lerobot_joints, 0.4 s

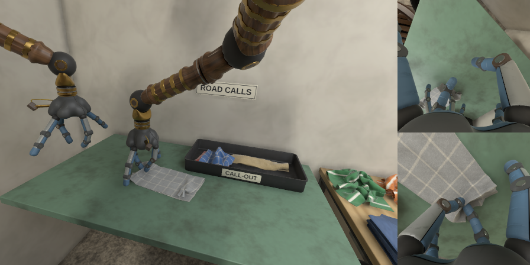R joints -5 74 -114 71 81 -62 -4, 602 189 34, 0 0 -100, 8 100 0, 0, tips 0 -9 180, 115 0 177, 0 10 180, -116 0 177. L joints 73 92 -122 117 75 -61 -48, 518 429 147, 0 0 -100, 11 99 0, 55, tips 0 37 179, 146 0 157, 0 -37 179, -146 0 157. Torso joints 478. Base. Camera -42 -196 485, 90 22 -36, 26 -96 6
{"right_j1.pos": -4.8, "right_j2.pos": 73.8, "right_j3.pos": -113.8, "right_j4.pos": 70.7, "right_j5.pos": 81.0, "right_j6.pos": -62.5, "right_j7.pos": -4.3, "right_grip.pos": 0, "right_thumb_x.pos": 0.0, "right_thumb_y.pos": -9.4, "right_thumb_z.pos": 180.5, "right_index_x.pos": 115.4, "right_index_y.pos": -0.3, "right_index_z.pos": 176.9, "right_middle_x.pos": 0.0, "right_middle_y.pos": 10.1, "right_middle_z.pos": 179.8, "right_ring_x.pos": -115.6, "right_ring_y.pos": 0.0, "right_ring_z.pos": 177.3, "left_j1.pos": 73.2, "left_j2.pos": 91.5, "left_j3.pos": -122.5, "left_j4.pos": 117.3, "left_j5.pos": 74.8, "left_j6.pos": -60.7, "left_j7.pos": -48.3, "left_grip.pos": 28, "left_thumb_x.pos": 0.0, "left_thumb_y.pos": 36.9, "left_thumb_z.pos": 179.1, "left_index_x.pos": 146.4, "left_index_y.pos": 0.1, "left_index_z.pos": 157.2, "left_middle_x.pos": 0.1, "left_middle_y.pos": -37.3, "left_middle_z.pos": 178.6, "left_ring_x.pos": -146.0, "left_ring_y.pos": -0.1, "left_ring_z.pos": 157.3, "t1.pos": 477.5, "forward.pos": 0.0, "left.pos": 0.0, "turn_left.pos": 0.0}

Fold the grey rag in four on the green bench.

{"right_j1.pos": -2.8, "right_j2.pos": 76.9, "right_j3.pos": -113.5, "right_j4.pos": 75.5, "right_j5.pos": 82.0, "right_j6.pos": -64.2, "right_j7.pos": -2.6, "right_grip.pos": 0, "right_thumb_x.pos": 0.0, "right_thumb_y.pos": 4.6, "right_thumb_z.pos": 172.3, "right_index_x.pos": 115.0, "right_index_y.pos": -0.3, "right_index_z.pos": 177.1, "right_middle_x.pos": -0.1, "right_middle_y.pos": -7.6, "right_middle_z.pos": 169.6, "right_ring_x.pos": -115.2, "right_ring_y.pos": 0.0, "right_ring_z.pos": 177.4, "left_j1.pos": 73.2, "left_j2.pos": 91.5, "left_j3.pos": -122.5, "left_j4.pos": 117.3, "left_j5.pos": 74.8, "left_j6.pos": -60.7, "left_j7.pos": -48.4, "left_grip.pos": 28, "left_thumb_x.pos": 0.0, "left_thumb_y.pos": 37.0, "left_thumb_z.pos": 179.1, "left_index_x.pos": 146.8, "left_index_y.pos": 0.1, "left_index_z.pos": 157.4, "left_middle_x.pos": 0.1, "left_middle_y.pos": -37.4, "left_middle_z.pos": 178.6, "left_ring_x.pos": -146.4, "left_ring_y.pos": -0.1, "left_ring_z.pos": 157.9, "t1.pos": 477.5, "forward.pos": 0.0, "left.pos": 0.0, "turn_left.pos": 0.0}
